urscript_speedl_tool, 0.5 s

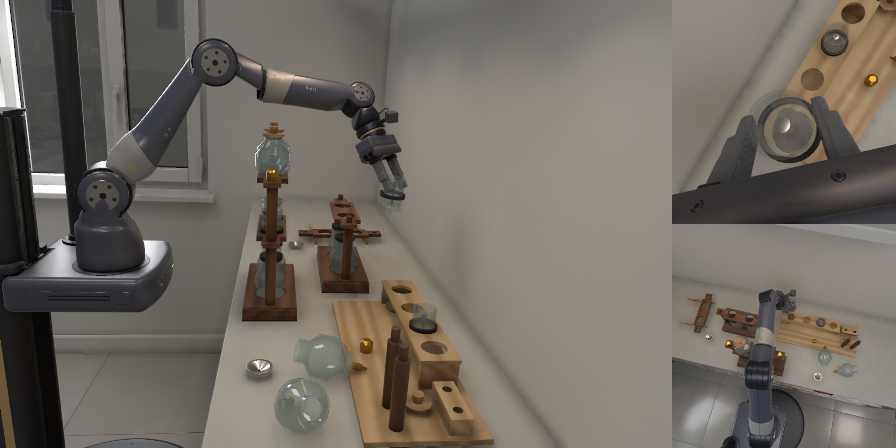R 152 240 1178, 44 83 -35, -61 -1 -79, 49. Base. Camera 1399, 2 28 96, 100 -5 0

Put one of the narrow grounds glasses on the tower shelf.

speedl(in_tool([-0.175, -0.108, -0.125, 0.07, 0.03, -0.11]), a=5)
rq_move(160)
set_base([0.000, 0.000, 0.000])
